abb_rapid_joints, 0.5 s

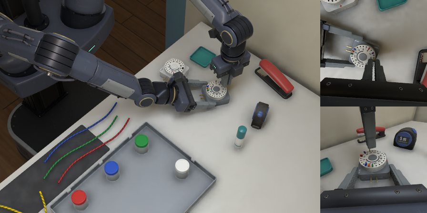R joints -8 68 12 85 130 26 2, 623 138 823, 54 76 -36, 81 -58 0, 74. L joints -3 61 5 45 -25 78 -10, 656 186 867, -1 0 -100, 37 93 0, 5. Torso joints 450. Camera 1036 -607 1966, -36 44 -82, 77 63 0
T_ROB_R: MoveAbsJ [-8.1,68.4,11.8,84.7,129.6,25.7,2.0], vmax, fine, tool0;
T_ROB_R: g_MoveTo 73.6;
T_ROB_L: MoveAbsJ [-2.6,60.8,4.9,44.9,-24.7,77.6,-10.4], vmax, fine, tool0;
T_ROB_L: g_MoveTo 4.8;
Set_torso [449.8];

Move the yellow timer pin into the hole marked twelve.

T_ROB_R: MoveAbsJ [-8.1,68.5,11.8,84.6,129.5,25.6,2.1], vmax, fine, tool0;
T_ROB_R: g_MoveTo 63.7;
T_ROB_L: MoveAbsJ [-2.5,61.0,4.9,45.2,-24.8,77.1,-10.4], vmax, fine, tool0;
T_ROB_L: g_MoveTo 0.0;
